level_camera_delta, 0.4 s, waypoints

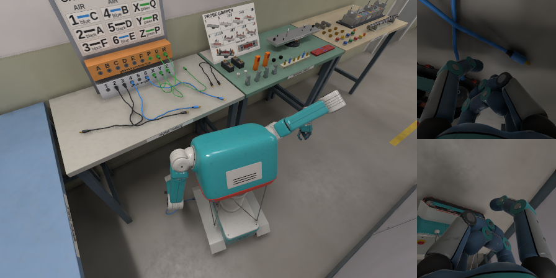R 682 1090 882, 10 96 -27, 13 -28 -95, 0, tips 0 18 95, 15 0 123, 0 -16 66, -15 0 123. L -199 1531 667, 28 96 -8, -92 29 26, 0, tips 0 -18 95, 15 0 123, 0 16 67, -15 0 123. Base. Camera 1597, 1 78 62, 100 -1 0

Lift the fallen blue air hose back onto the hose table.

R500500500t500505489i500500500m500500509r500500500 L486495509504555506500t500494490i500500500m500501509r500500500 B500500500
